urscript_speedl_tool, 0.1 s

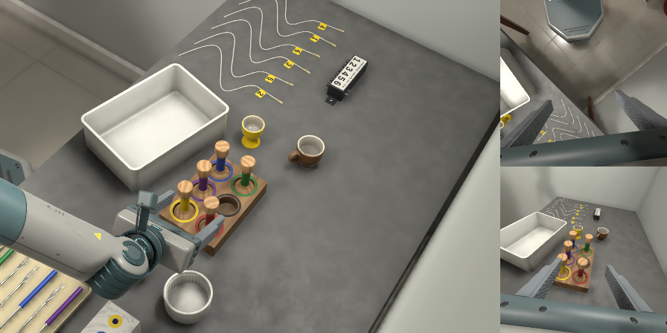R -8 997 650, 39 54 75, 89 0 -46, 90. L -204 861 1311, 0 100 0, -39 0 92, 128. Camera 1182, 7 80 60, 100 -9 0

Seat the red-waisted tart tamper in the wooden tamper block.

speedl(in_tool([0.016, -0.001, -0.028, 0.00, 0.00, 0.00]), a=5) # right
rq_move(71) # right
speedl(in_tool([0.000, 0.000, 0.000, 0.00, 0.00, 0.00]), a=5) # left
rq_move(0) # left
